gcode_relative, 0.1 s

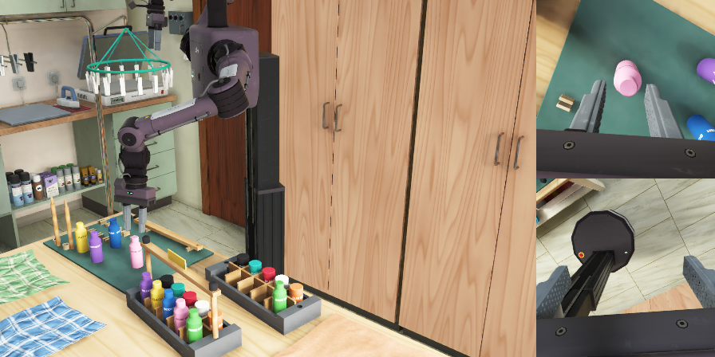R 224 -284 565, 12 6 -99, 2 -100 -6, 110. L 445 397 136, 12 13 -99, 74 -67 0, 38. Base. Camera 636 1920 827, -35 -87 -34, -93 37 0

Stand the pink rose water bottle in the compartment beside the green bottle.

T1 G91 G1 X-0.4 Y0.1 Z0.1
T2 G91 G1 X0.1 Y0.0 Z-0.6
